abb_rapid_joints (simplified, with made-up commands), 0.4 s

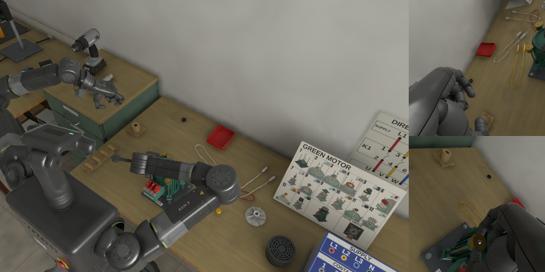R joints 109 24 -103 130 58 -73 91, 365 9 172, 0 1 -100, 92 40 0, 8, tips 16 31 106, 19 62 108, 6 45 63, -10 43 56, -22 42 51. L joints 140 68 -109 114 108 -69 12, 420 247 351, 1 0 -100, -81 58 -1, 20, tips 17 -22 106, 17 -72 108, 6 -43 74, -10 -40 66, -22 -39 60. Torso joints 263. Base. Camera -146 -537 1225, 57 34 -75, 56 -83 5
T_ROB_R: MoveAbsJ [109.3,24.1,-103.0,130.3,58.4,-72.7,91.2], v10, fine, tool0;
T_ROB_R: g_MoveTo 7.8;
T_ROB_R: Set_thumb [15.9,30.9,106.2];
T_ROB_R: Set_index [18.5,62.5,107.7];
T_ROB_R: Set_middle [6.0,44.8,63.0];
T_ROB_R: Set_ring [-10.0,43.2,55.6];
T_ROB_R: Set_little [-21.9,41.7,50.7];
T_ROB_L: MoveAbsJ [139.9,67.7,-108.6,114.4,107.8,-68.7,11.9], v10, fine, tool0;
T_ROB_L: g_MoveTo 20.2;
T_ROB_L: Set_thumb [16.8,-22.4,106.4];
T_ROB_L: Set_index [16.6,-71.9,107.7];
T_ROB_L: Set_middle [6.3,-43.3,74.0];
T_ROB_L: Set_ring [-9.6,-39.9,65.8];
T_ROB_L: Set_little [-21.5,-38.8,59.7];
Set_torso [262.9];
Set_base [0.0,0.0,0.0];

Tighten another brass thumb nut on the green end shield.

T_ROB_R: MoveAbsJ [109.2,20.5,-102.4,129.7,59.0,-79.7,100.3], v40, fine, tool0;
T_ROB_R: g_MoveTo 0.0;
T_ROB_R: Set_thumb [21.1,54.9,91.2];
T_ROB_R: Set_index [23.2,38.0,91.1];
T_ROB_R: Set_ring [-10.1,43.5,55.5];
T_ROB_R: Set_little [-21.4,41.7,50.6];
T_ROB_L: g_MoveTo 20.3;
T_ROB_L: Set_thumb [16.8,-21.8,106.3];
T_ROB_L: Set_index [16.4,-72.4,107.4];
T_ROB_L: Set_middle [6.3,-43.7,73.4];
T_ROB_L: Set_ring [-9.7,-39.8,65.8];
T_ROB_L: Set_little [-21.4,-38.8,59.7];
Set_base [0.1,0.1,0.0];
